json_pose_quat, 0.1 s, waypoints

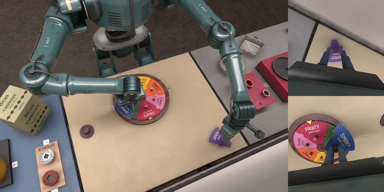R 386 -107 94, -20 -1 -98, 2 -100 0, 14. L 681 233 64, 20 5 -98, 21 -98 0, 35. Base. Camera 753 -209 871, -42 20 -88, 38 93 3
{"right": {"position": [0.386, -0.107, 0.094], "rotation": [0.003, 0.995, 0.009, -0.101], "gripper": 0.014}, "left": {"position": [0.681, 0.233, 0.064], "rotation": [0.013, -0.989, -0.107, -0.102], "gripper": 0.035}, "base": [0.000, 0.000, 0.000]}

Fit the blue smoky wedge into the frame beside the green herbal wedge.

{"right": {"position": [0.334, -0.097, 0.087], "rotation": [-0.026, 0.959, -0.263, -0.100], "gripper": 0.000}, "left": {"position": [0.680, 0.233, 0.065], "rotation": [0.015, -0.988, -0.111, -0.105]}}
